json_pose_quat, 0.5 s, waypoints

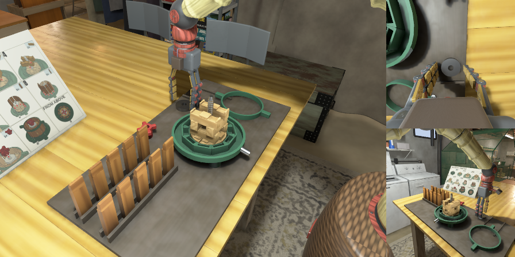R 721 -46 48, 0 0 -100, 99 13 0, 72. Camera 196 548 558, 49 -60 -63, -76 -64 2
{"arm": {"position": [0.721, -0.046, 0.048], "rotation": [0.002, -0.659, -0.752, -0.002], "gripper": 0.072}}

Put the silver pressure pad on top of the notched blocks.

{"arm": {"position": [0.722, -0.045, 0.033], "rotation": [0.002, -0.656, -0.755, -0.001], "gripper": 0.050}}
